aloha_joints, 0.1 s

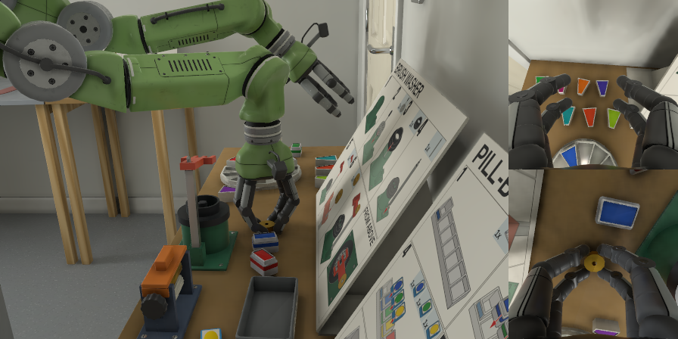R joints -30 22 21 43 33 -104 -142, 522 58 815, 0 0 -100, -91 -41 0, 9, tips 18 -12 147, 18 13 147, -18 13 146, -18 -13 147. L joints 15 -19 71 46 28 -63 92, 654 314 969, 71 3 -70, 5 -100 0, 59, tips 18 38 147, 18 -37 146, -18 -38 146, -18 37 146. Torso joints 789. Base. Camera 611 -721 1197, -13 93 -34, 99 12 -5
[0.264, -0.330, 1.240, 0.800, 0.486, -1.097, 1.602, 0.47, 0.018, 0.038, 0.147, 0.018, -0.037, 0.146, -0.018, -0.038, 0.146, -0.018, 0.037, 0.146, -0.526, 0.388, 0.372, 0.748, 0.568, -1.818, -2.472, 0.07, 0.018, -0.012, 0.147, 0.018, 0.013, 0.147, -0.018, 0.013, 0.146, -0.018, -0.013, 0.147, 0.789, 0.000, 0.000, 0.000]

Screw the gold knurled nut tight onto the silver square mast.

[0.264, -0.329, 1.240, 0.799, 0.486, -1.097, 1.603, 0.49, 0.018, 0.039, 0.147, 0.018, -0.039, 0.146, -0.018, -0.039, 0.146, -0.018, 0.039, 0.146, -0.526, 0.389, 0.370, 0.747, 0.566, -1.815, -2.473, 0.00, 0.018, -0.007, 0.147, 0.018, 0.008, 0.147, -0.018, 0.008, 0.146, -0.018, -0.008, 0.147, 0.789, 0.000, 0.000, 0.000]
